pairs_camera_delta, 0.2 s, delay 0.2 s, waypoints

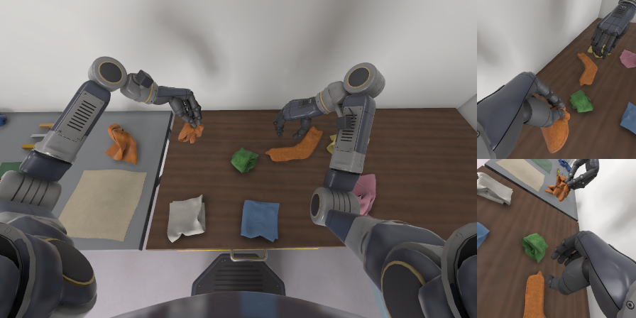R 158 -79 616, -6 53 85, -96 -25 9, 30, tips 15 24 124, 22 70 126, 4 69 125, -12 70 121, -27 72 110. L -129 -112 589, 42 72 55, -60 67 -43, 0, tips 15 -39 125, 21 -52 126, 9 -53 127, -13 -47 122, -28 -49 109. Base. Head 0 57. Camera 1470, 0 -54 -84

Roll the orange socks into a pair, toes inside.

R: position x=+0 y=+0 z=+0 grip=+1 thumb thumb_x=-1 thumb_y=-1 thumb_z=-1 index index_x=+0 index_y=+0 index_z=+0 middle middle_x=+0 middle_y=-1 middle_z=+0 ring ring_x=-1 ring_y=+0 ring_z=+0 little little_x=+0 little_y=+0 little_z=+0 | L: position x=+0 y=+2 z=+7 rotation rx=-0.1 ry=-4.8 rz=-7.7 thumb thumb_x=+6 thumb_y=-42 thumb_z=-24 index index_x=-3 index_y=+25 index_z=-13 middle middle_x=-4 middle_y=+14 middle_z=-7 ring ring_x=+0 ring_y=+0 ring_z=-1 little little_x=+0 little_y=+0 little_z=+0 | base forward=-1 left=+0 turn_left=+0.0
